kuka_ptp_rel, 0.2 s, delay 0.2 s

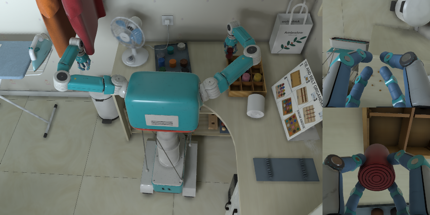R joints 93 74 -86 80 -76 85 66, 538 -411 135, 1 0 -100, -75 66 0, 44, tips 0 -29 123, 29 0 123, 0 29 123, -28 0 123. L joints 92 126 -82 114 -70 93 60, 279 558 198, -1 1 -100, 60 80 0, 20, tips 0 17 123, 17 0 123, 0 -17 123, -17 0 123. Torso joints 320. Base. Camera -1026 -188 1621, 57 11 -81, 10 -99 -7

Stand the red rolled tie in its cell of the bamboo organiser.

R: PTP_REL {A1 -1.48, A2 1.95, A3 0.49, A4 -6.45, A5 0.47, A6 1.24, A7 -7.64}
R: GRIP(29.3)
L: GRIP(19.7)
